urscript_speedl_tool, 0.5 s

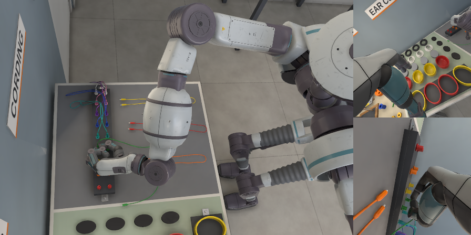R -78 1023 400, -50 38 78, -85 -2 -53, 0, tips 23 48 133, 27 68 136, 9 54 82. L 378 815 -39, 0 100 0, 99 0 11, 119, tips 21 14 152, 30 -130 154, 6 -130 154. Base. Camera 1068, 17 87 46, 98 -19 0

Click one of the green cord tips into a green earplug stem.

speedl(in_tool([0.004, -0.001, 0.001, 0.00, 0.00, 0.00]), a=5) # right
rq_move(255) # right
set_thumb([-0.001, 0.003, -0.002]) # right
set_index([-0.001, -0.001, -0.001]) # right
set_middle([0.000, 0.005, -0.006]) # right
speedl(in_tool([0.000, 0.000, 0.000, 0.00, 0.00, 0.00]), a=5) # left
rq_move(0) # left
set_thumb([0.000, 0.000, 0.000]) # left
set_index([0.000, 0.000, 0.000]) # left
set_middle([0.000, 0.000, 0.000]) # left
set_base([0.000, 0.000, 0.000])
